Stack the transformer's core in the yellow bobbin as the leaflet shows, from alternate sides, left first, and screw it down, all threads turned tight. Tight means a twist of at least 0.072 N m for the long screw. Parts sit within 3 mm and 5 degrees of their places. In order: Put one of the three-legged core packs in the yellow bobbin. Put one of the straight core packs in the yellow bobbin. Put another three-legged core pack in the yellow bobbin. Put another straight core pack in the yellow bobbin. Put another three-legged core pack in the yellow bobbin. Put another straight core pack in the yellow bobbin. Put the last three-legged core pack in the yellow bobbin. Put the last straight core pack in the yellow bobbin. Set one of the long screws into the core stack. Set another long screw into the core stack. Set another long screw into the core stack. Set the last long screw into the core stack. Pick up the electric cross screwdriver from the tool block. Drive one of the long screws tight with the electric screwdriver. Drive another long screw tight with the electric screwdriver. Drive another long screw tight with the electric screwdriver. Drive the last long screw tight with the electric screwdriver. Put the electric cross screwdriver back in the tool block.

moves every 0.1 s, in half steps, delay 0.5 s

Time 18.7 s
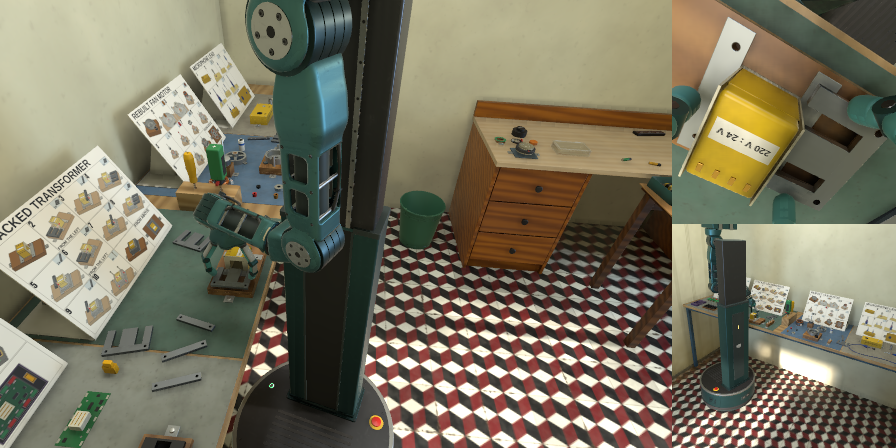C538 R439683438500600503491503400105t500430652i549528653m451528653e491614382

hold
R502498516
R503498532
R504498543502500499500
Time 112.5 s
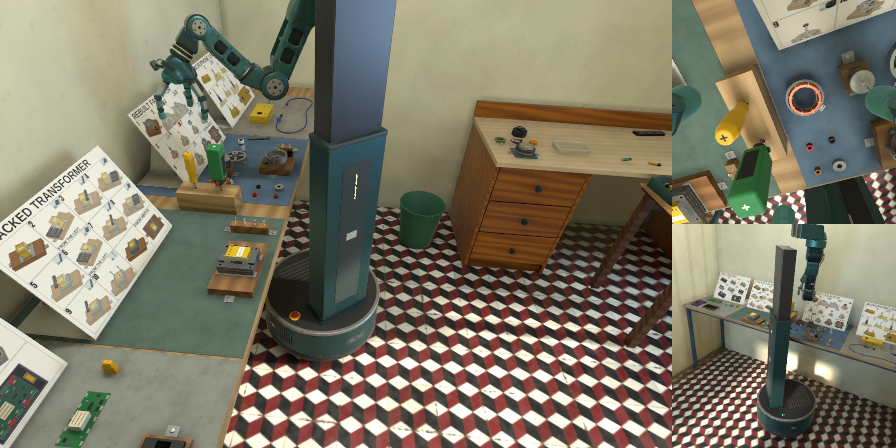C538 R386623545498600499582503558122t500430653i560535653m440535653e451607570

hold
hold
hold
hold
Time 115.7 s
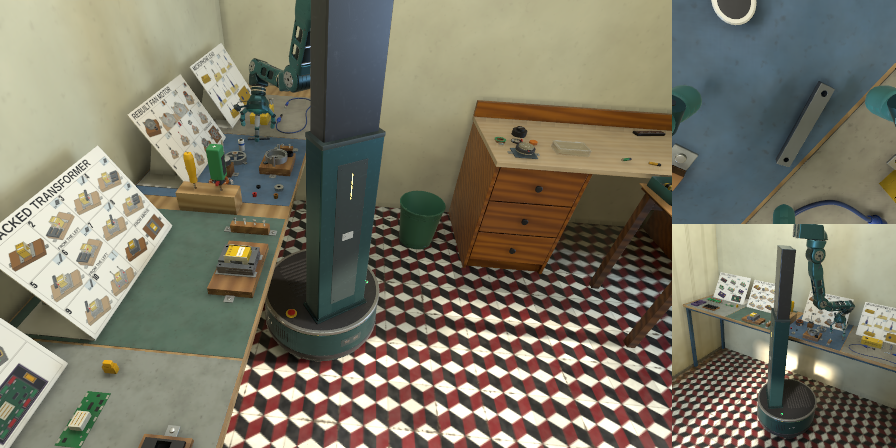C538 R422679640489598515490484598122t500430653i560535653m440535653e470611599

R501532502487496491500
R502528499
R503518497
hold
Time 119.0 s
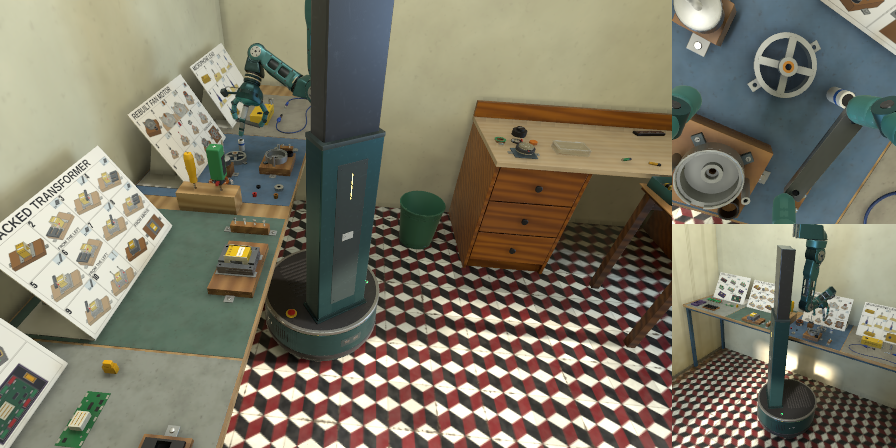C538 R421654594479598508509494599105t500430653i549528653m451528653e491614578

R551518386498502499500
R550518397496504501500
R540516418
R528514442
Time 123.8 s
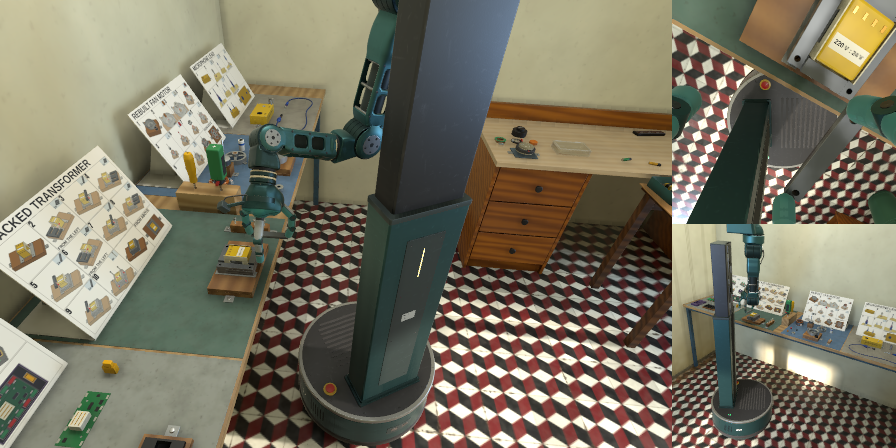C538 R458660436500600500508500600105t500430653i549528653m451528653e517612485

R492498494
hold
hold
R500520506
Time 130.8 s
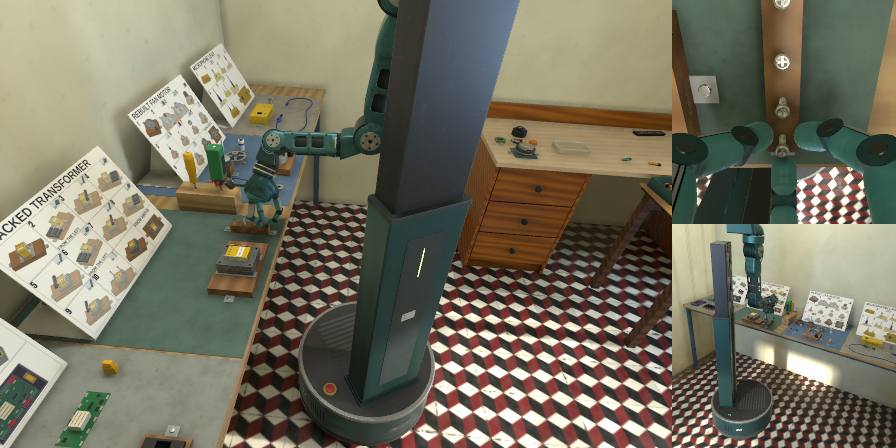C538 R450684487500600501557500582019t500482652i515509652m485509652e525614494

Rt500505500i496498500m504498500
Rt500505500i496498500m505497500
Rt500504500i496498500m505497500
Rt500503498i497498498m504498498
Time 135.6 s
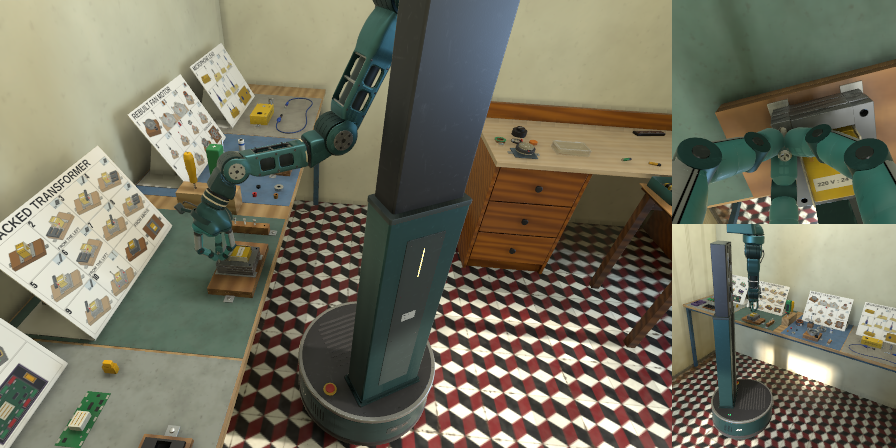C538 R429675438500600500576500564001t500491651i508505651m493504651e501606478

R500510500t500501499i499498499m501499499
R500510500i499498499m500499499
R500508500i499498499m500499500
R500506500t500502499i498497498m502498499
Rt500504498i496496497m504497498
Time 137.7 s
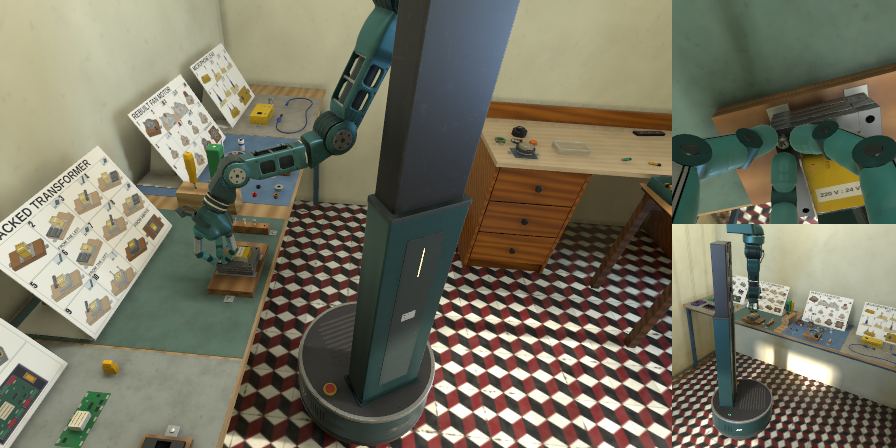C538 R429677438500600500576500565013t500485652i513507651m487507651e501606478

R504480515500498500500
R510464537500496500500
R522466571499492498500
R533482609501486498500
R536488621500480500500
R537498625500478500500
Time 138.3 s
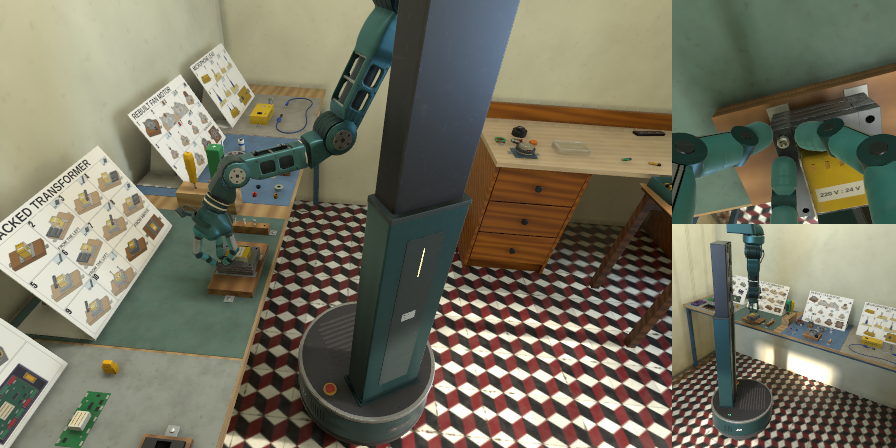C538 R429677438500600500576500565019t500482652i516509652m485509652e501606478

R534512623502478499500
R532526616501478498500
R527540596501484498500
R523550577502490499500
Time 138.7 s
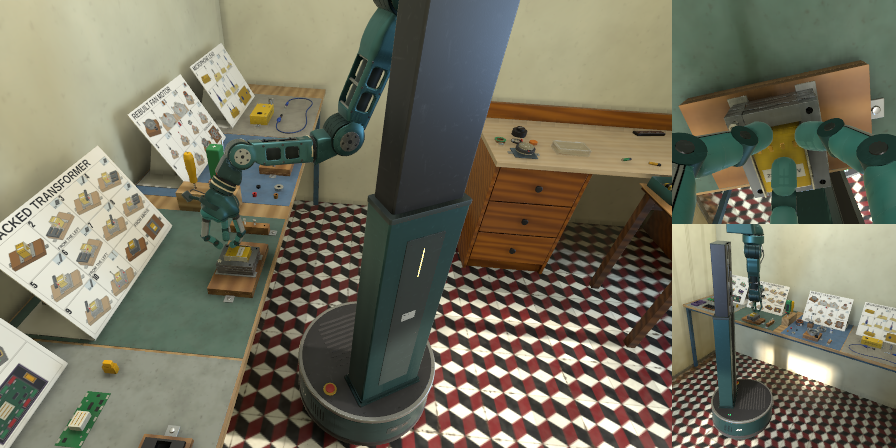C538 R433671451500600500573500569020t500482652i516509652m484509652e508610485

R513550546
R506542521
R501524504
R500508500
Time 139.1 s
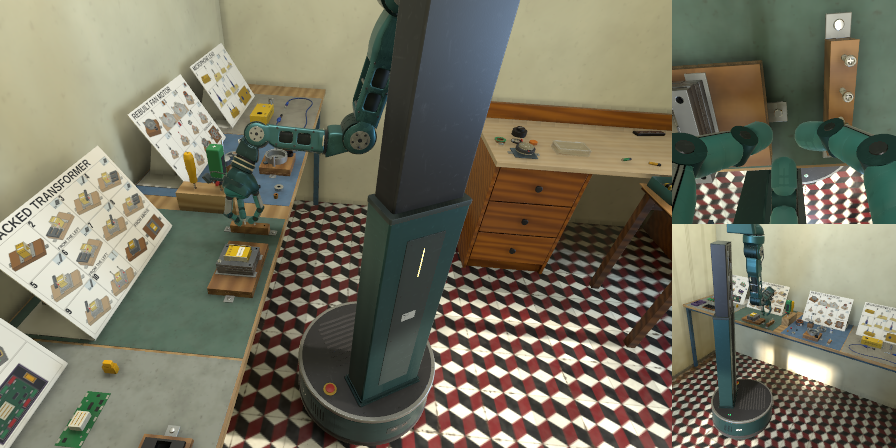C538 R440673476499600499561501579020t500482652i516509652m484509652e517613493

hold
hold
Rt500502500i498499500m502499500
Rt500505500i496498500m504498500
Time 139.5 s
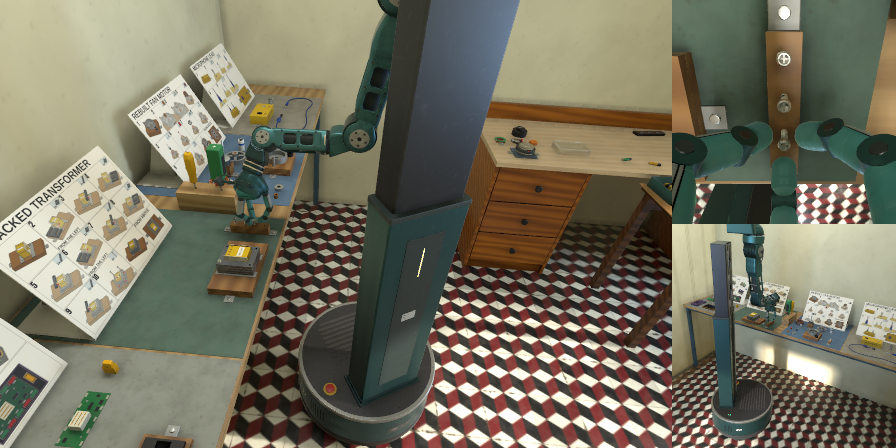C538 R443683487500600500557500582020t500482652i516509652m484509652e518613495

hold
Rt500505500i496498500m504498500
Rt500501499i498499499m502499499
Rt500504498i494496497m506496497
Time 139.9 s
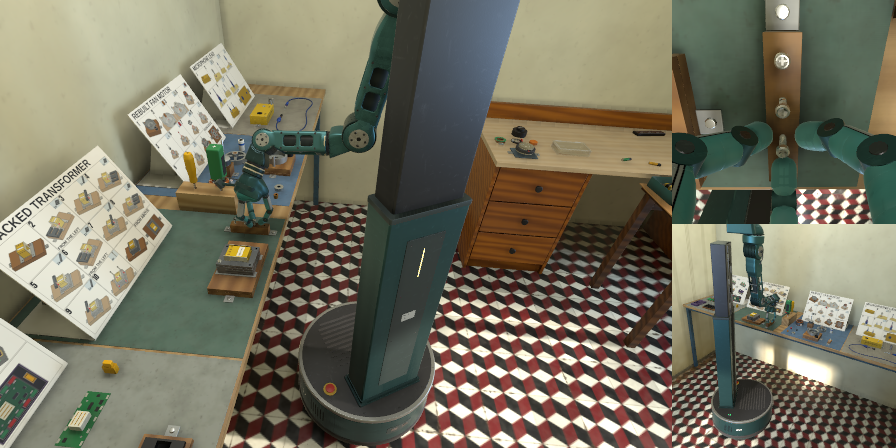C538 R443684487500600500557500582020t500482652i516509652m484509652e518613495

Rt500501500i499500500m501500500
Rt500504499i495497498m505497498
Rt500507497i492495495m508495495
Rt500509495i488493493m512493493
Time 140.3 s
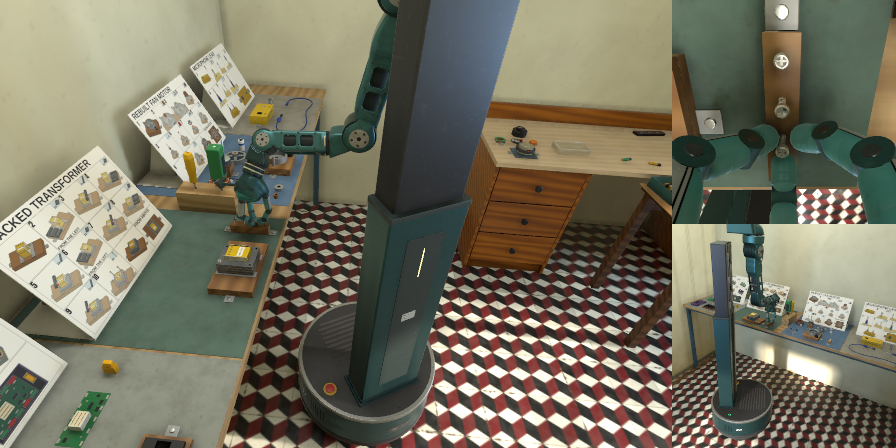C538 R443684487500600500557500582011t500487652i512507652m488507652e518613495

R500498500t500508496i490494494m510494494
R500492500m509495495
R500484500i491495495
R500476500
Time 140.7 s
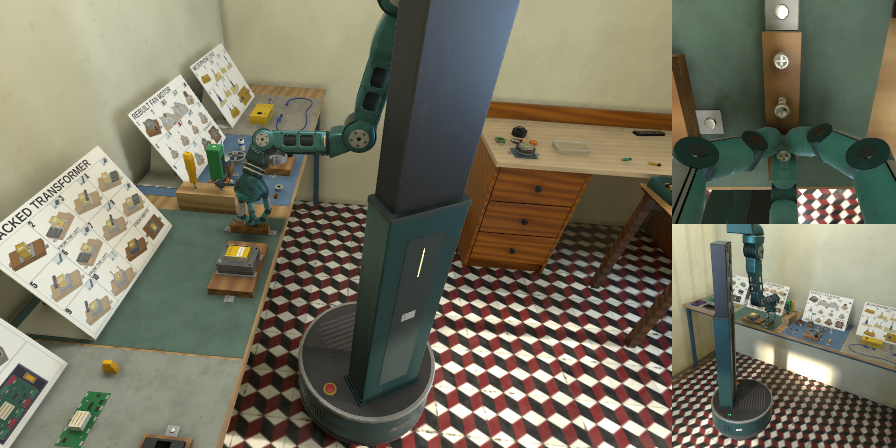C538 R443684487500600500557500582004t500490651i509505651m491505651e518613495

R501468498500498500500
R501460489499494498500
R503452474499486498500
R504446449500466500500
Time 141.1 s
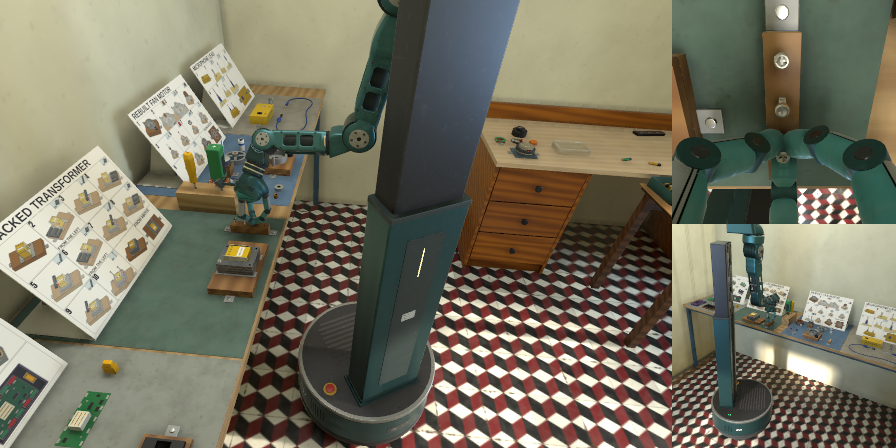C538 R443683487500600500557500582000t500492651i507504650m493504650e518613495

R508446425500446500500
R508454417500434500500
R508464417499428498500
R508480417499426498500
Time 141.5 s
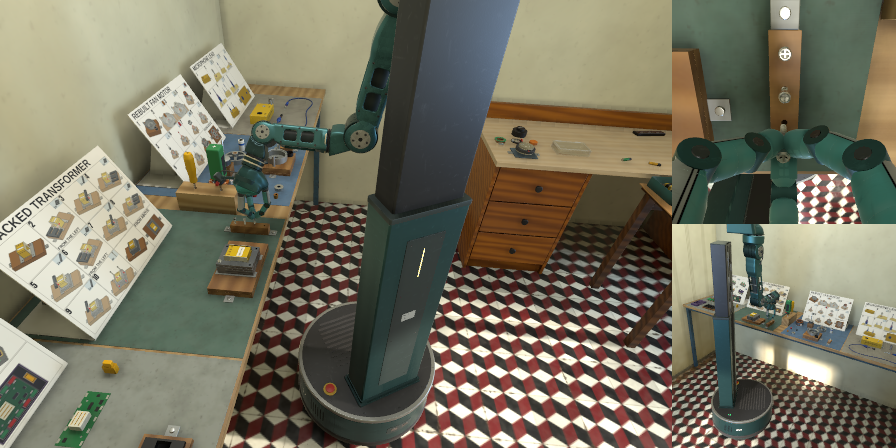C538 R443677486500600500556500583000t500492651i507504650m493504650e519613495

R509492414499426498500
R511502412498426499500
R510506410498428499500
R510510410499434498500
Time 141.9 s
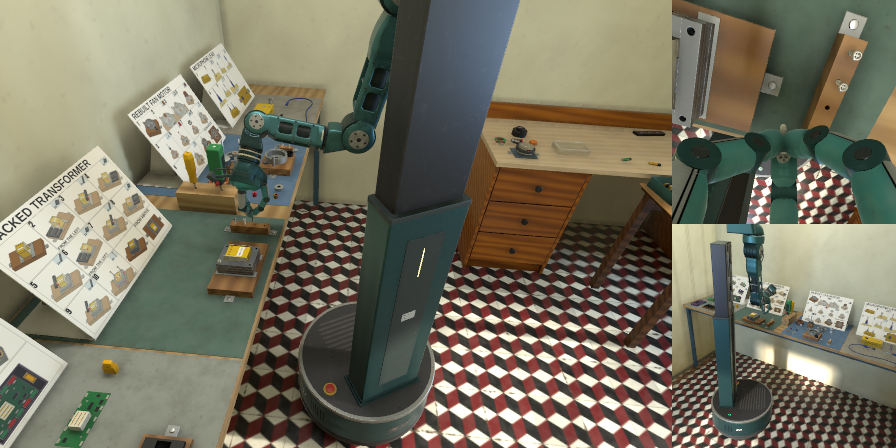C538 R445666473499600501525500597000t500492651i507504650m493504650e515612493

R509514412500444500500
R507522436498464501500
R504526462498484499500
R502518485
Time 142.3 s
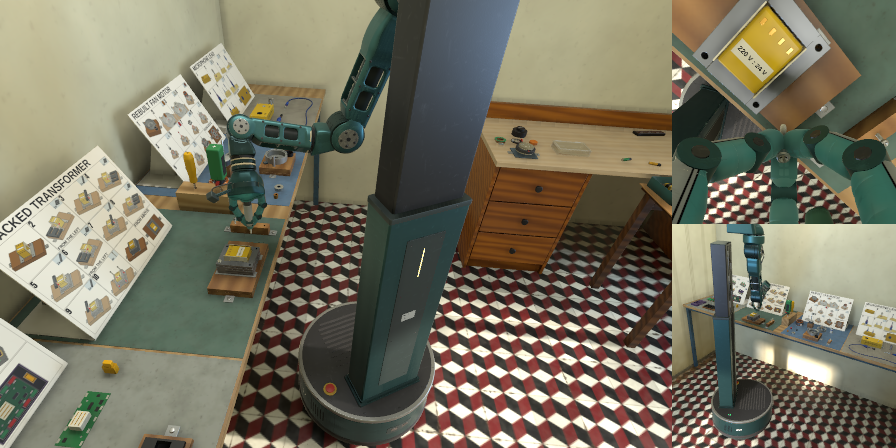C538 R447664455500600501472499596000t500492651i507504650m493504650e506610487

R501506496500498500500
hold
hold
R498506499498502501500
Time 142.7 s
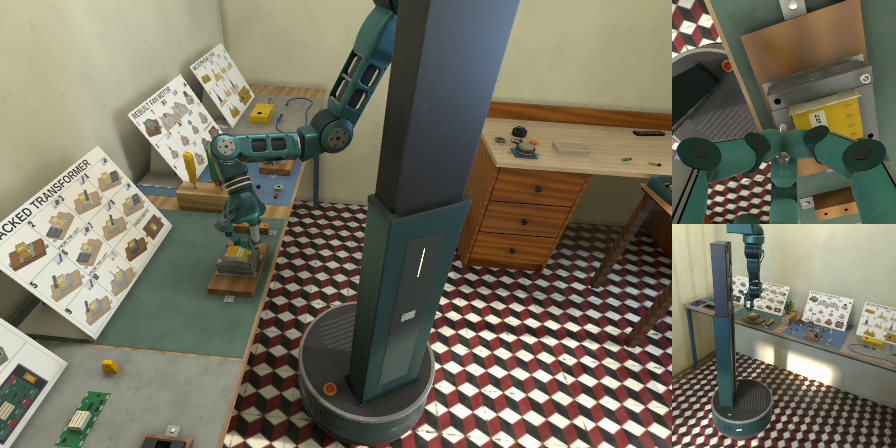C538 R449667438500600501437499578000t500492651i507504650m493504650e498605478

R498514499
R498514499
R498510499
R500508500
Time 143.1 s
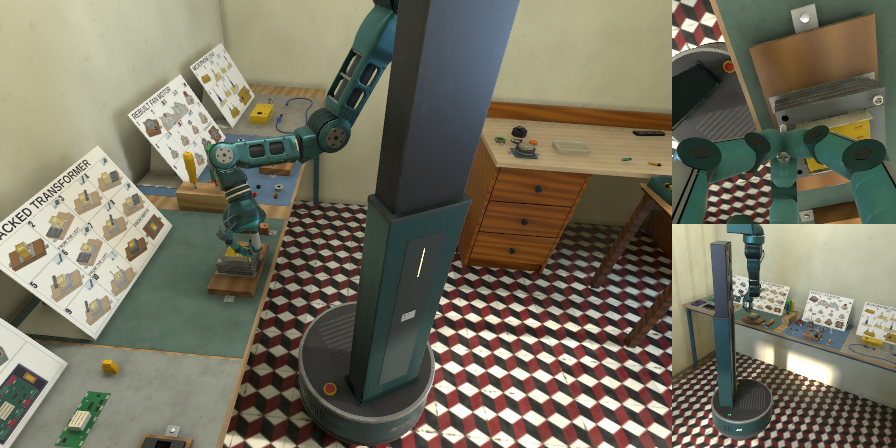C538 R449669436500600500435500576000t500492651i507504650m493504650e497604477

R500508500
hold
hold
hold
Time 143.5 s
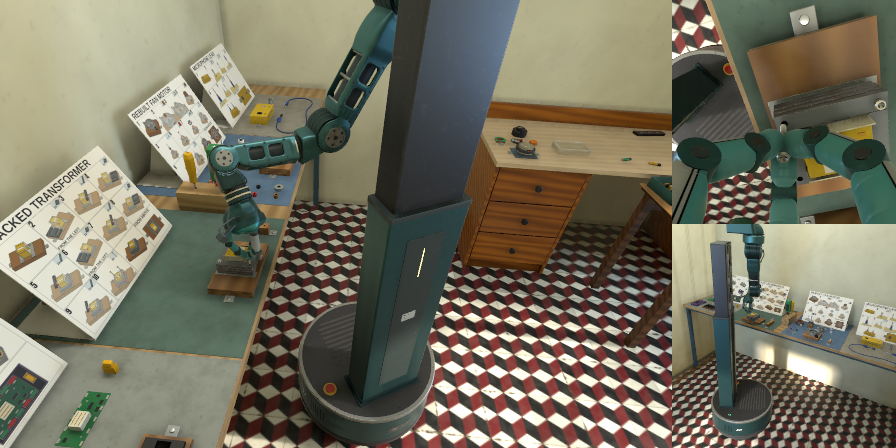C538 R449671436500600500435500576000t500492651i507504650m493504650e496604477

R500502500
R501504502
R501508502
R500510500
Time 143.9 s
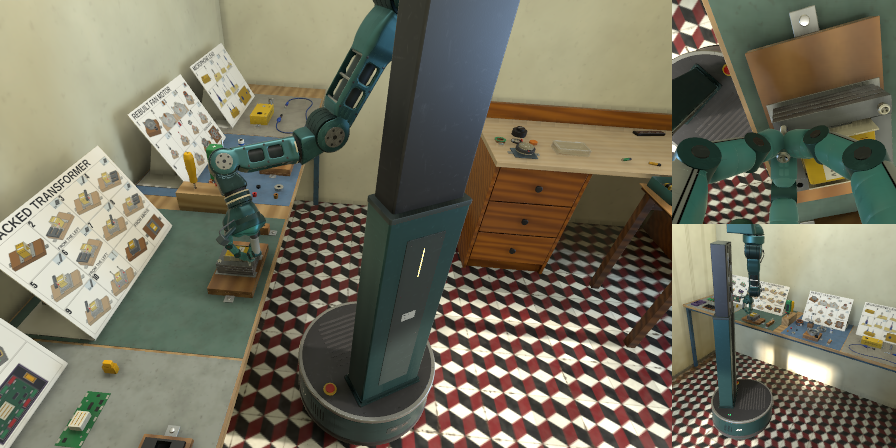C538 R448673436500600500435500576000t500492651i507504650m493504650e496604477

hold
R500502500i492494495m508494495
Rt500508496i492494495m508494495
Ri492494495m508494495
Ri492494495m508494495
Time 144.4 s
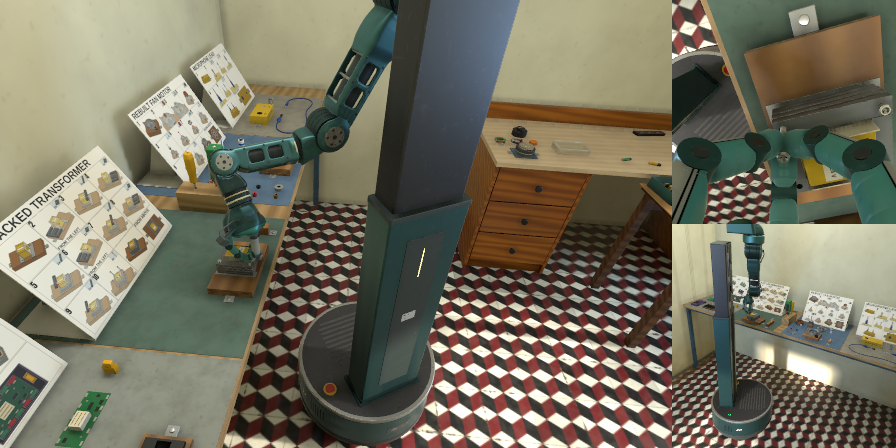C538 R448674436500600500435500576000t500492651i507504650m493504650e496604477

R502504499i492494495m508494495
R502510499i492494495m508494495
R500512500i492494495m508494495
R500510500i492494495m508494495
Ri492494495m508494495
R501502502t500507496i492494495m508494495
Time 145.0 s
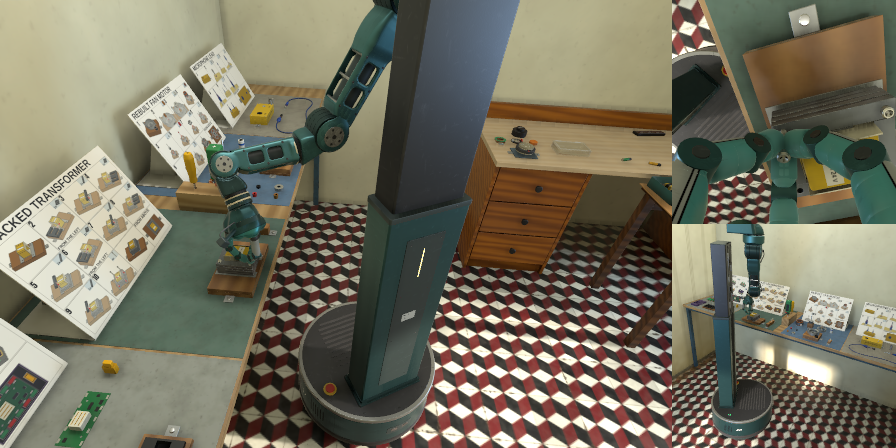C538 R448675436500600500435500576000t500492651i507504650m493504650e496604477

Ri492494495m508494495
Ri492494495m508494495
Rt500506497i494495496m506495496
Rt500502499i498498499m502498499
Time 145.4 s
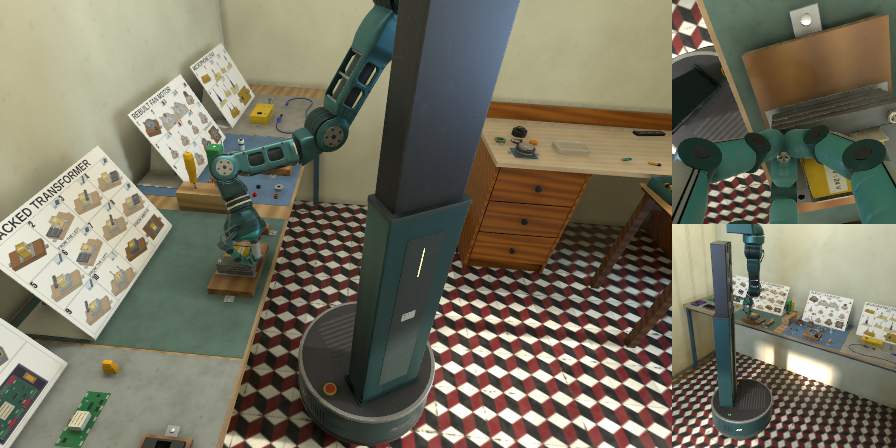C538 R448677436500600500435500576000t500492651i507504650m493504650e495603476

Rt500499500i501500500m499500500
Rt500499500i501501500m499501500
Rt500498500i502501500m498501500
Rt500498500i502501500m498501500
Rt500495500i504503500m496503500
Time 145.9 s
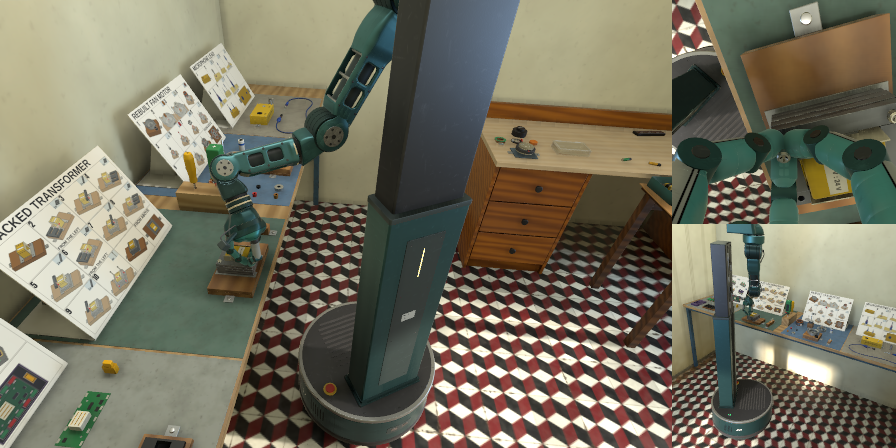C538 R448677436500600500435500576000t500492651i507504650m493504650e495604476

Rt500494501i505503501m495503501
Rt500495501i505503501m495503501
Rt500497501i504502501
Rm498501501
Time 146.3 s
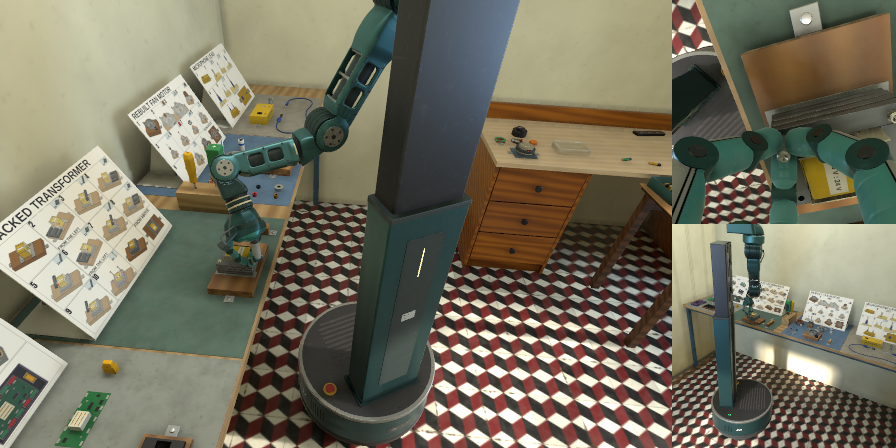C538 R449677436500600500435500576004t500489651i509505651m491505651e495604476

hold
Rt500499500
Rm499500500
hold
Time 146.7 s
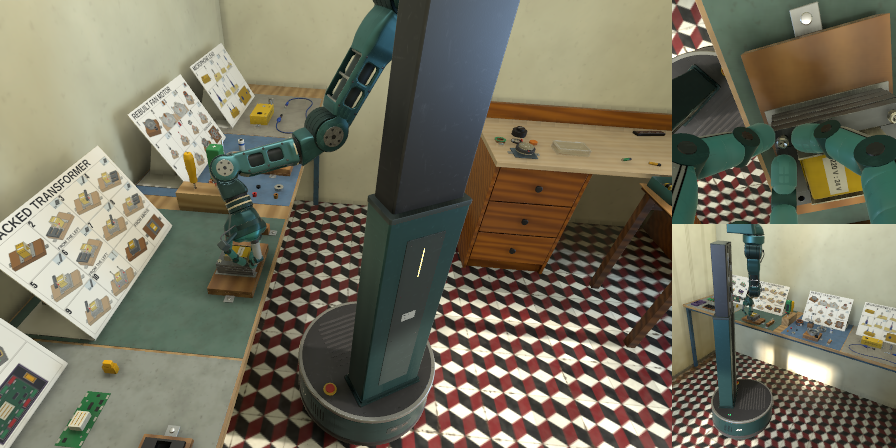C538 R449677436500600500435500576017t500483652i514508652m486508652e495604476

R501498502
R497484511500496500500
R490468524500486500500
R482470540500466500500
R478482556501446504500
R478490564501438525500
R480492562500438546500
R487494558504434553500
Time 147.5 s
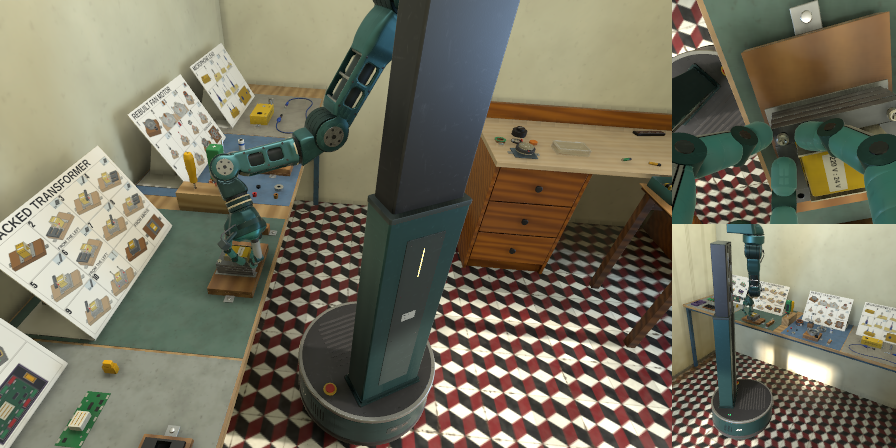C538 R448676437500600500435500576020t500482652i515509652m484509652e496604477

R488496553510428549500
R487498549515420539500
R483500544521414530500
R481502543527412515500
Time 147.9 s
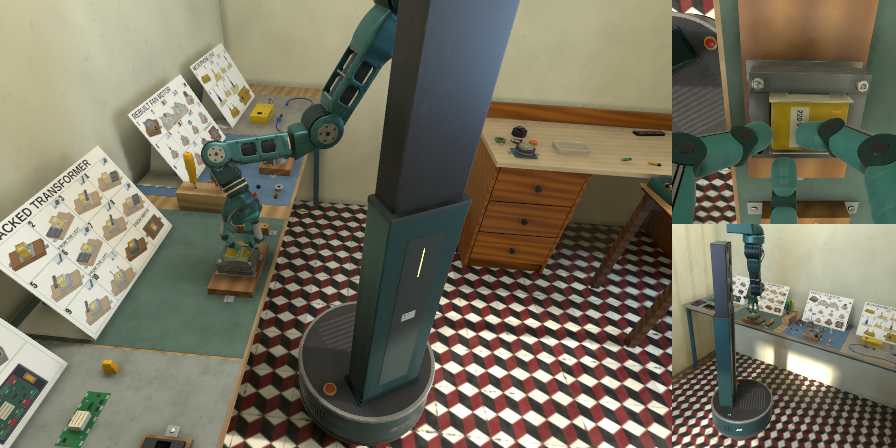C538 R444671447493600498414495550020t500482652i516509652m484509652e494604480

R481502543530414504500
R479502543533416491500
R479504543535420478500
R478506539532436466500
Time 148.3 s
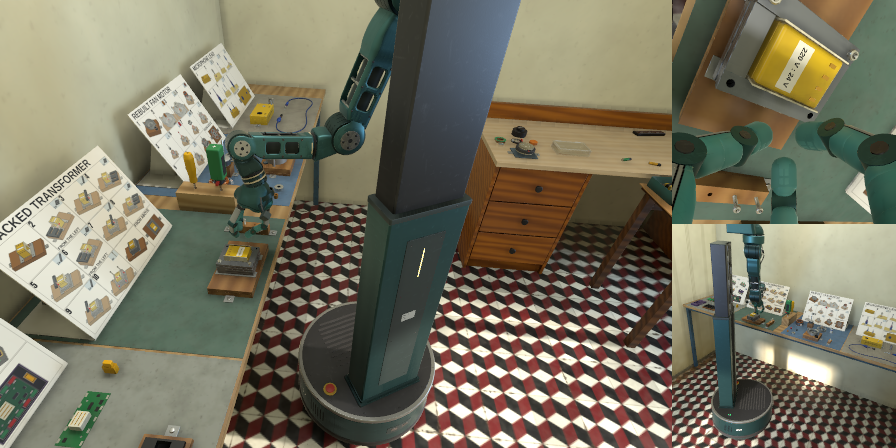C538 R440670458462592490407462501020t500482652i516509652m484509652e508610485

R479508535530452458500
R479510537527456461500
R478514548517444479500
R479522558507436494500
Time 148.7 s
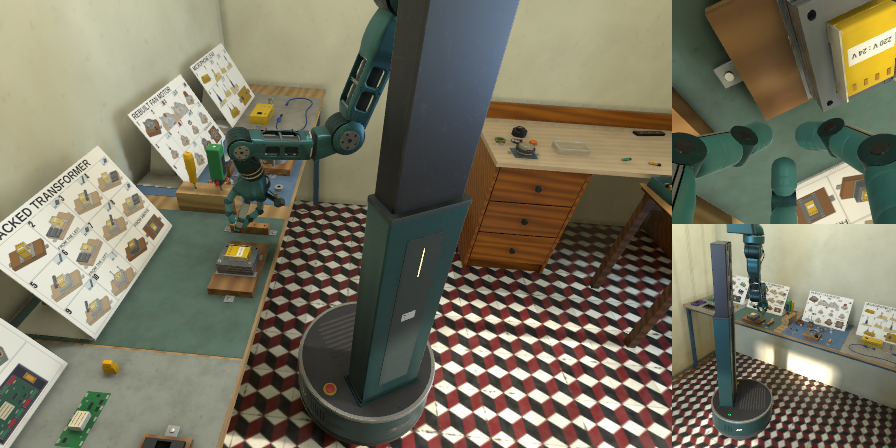C538 R436671468467593485428464440020t500482652i516509652m484509652e506609485

R482534555502446499500
R487540543501464502500
R492542523
R494536510
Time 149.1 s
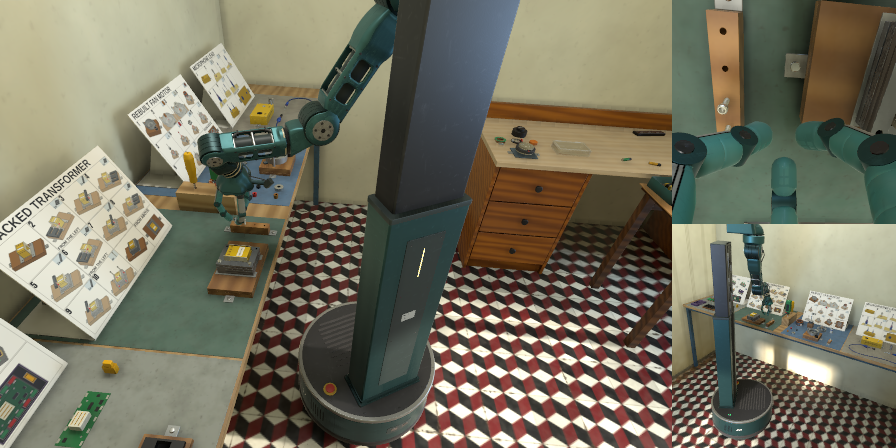C538 R432673477499600499458498409020t500482652i516509652m484509652e487600481

R496520501501500502500
hold
hold
R502498499
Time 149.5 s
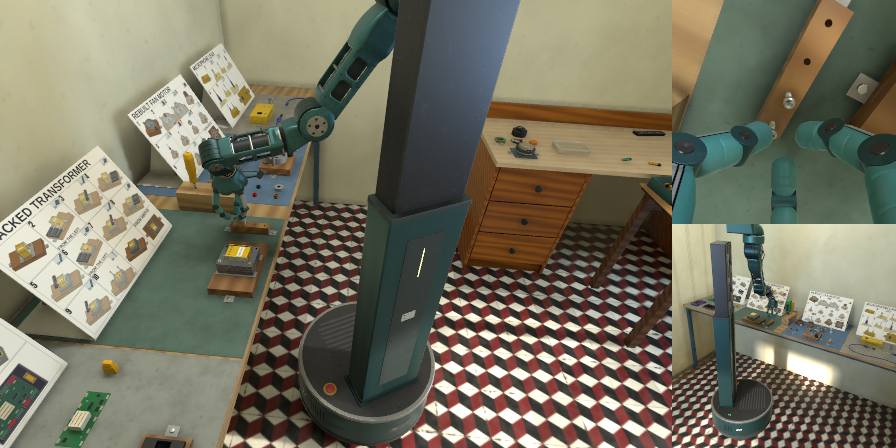C538 R429679487501600500490500401020t500482652i516509652m484509652e487600483

hold
Rt500501500
Rt500505500i497498500m504498500
hold
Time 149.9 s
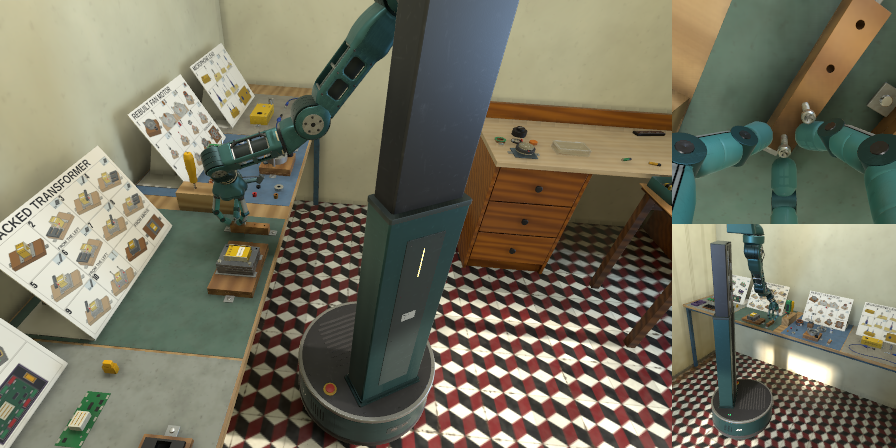C538 R428684488500600500492500400020t500482652i516509652m484509652e486599484

Rt500505500i496498500m504498500
Rt500504500i496498500m504498500
Ri496498500
Rt500503499i497498499m504498499
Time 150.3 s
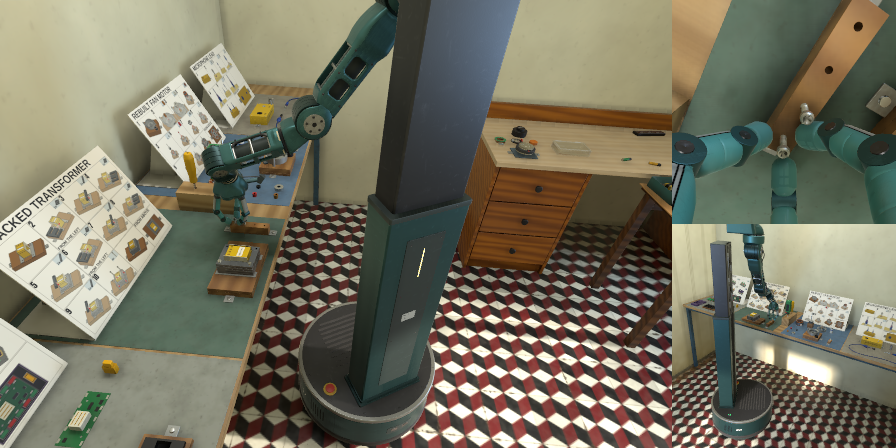C538 R428684488500600500492500400020t500482652i516509652m484509652e486599483

Rt500506497i492496496m508495496
Rt500510495i488493492m513493492
R500494500i490494494
R500486500i492495495m509495495
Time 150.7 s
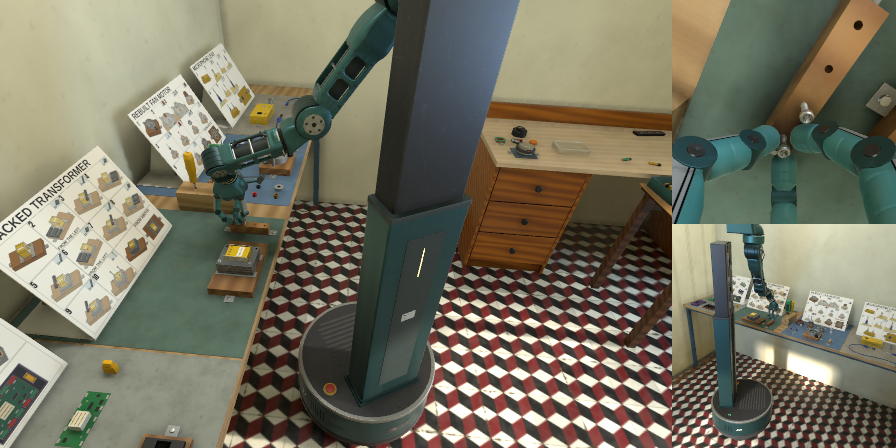C538 R428684488500600500492500400010t500488652i512507652m488507652e486599483

R500478500t500506497m508495496
R500470500
R501466489500496500500i493496496m508496495
R503462474500490500500t500505498i494496497m507496496
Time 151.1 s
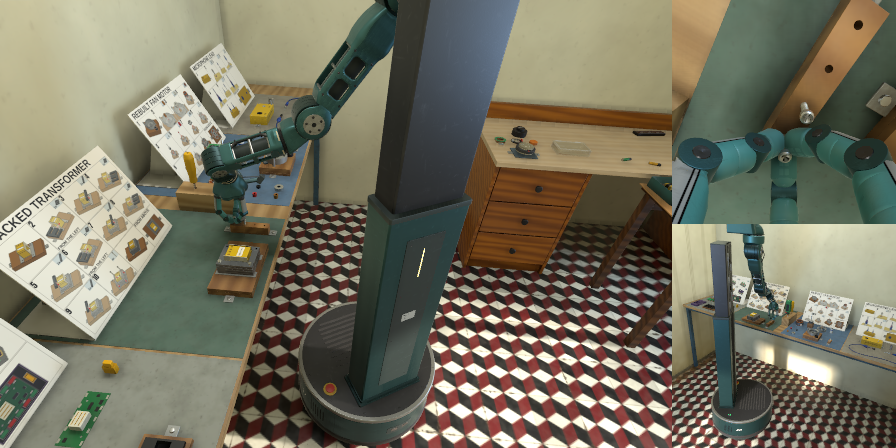C538 R428684488500600500492500400000t500492651i507504651m493504651e486599483

R503466449500472500500m506496496
R504472424500452500500t500504498i494497497m505497497
R504476412500436500500t500503498i496497497m504498497
R504478410500428500500t500502499i497498498m503498498
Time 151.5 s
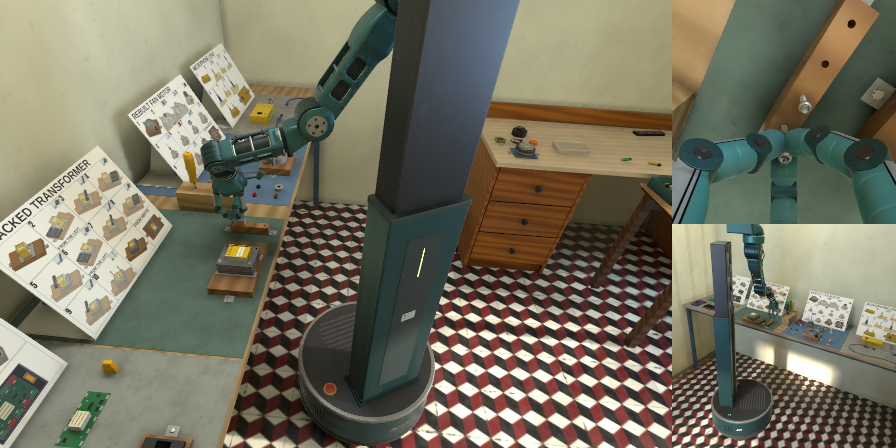C538 R428679488500600500492500400000t500492651i507504650m493504651e488601484

R505480415500432500500
R504480418500440500500t500503499i496497498m505497498
R504492432500458500500t500504498m505497497
R503508451498478501500
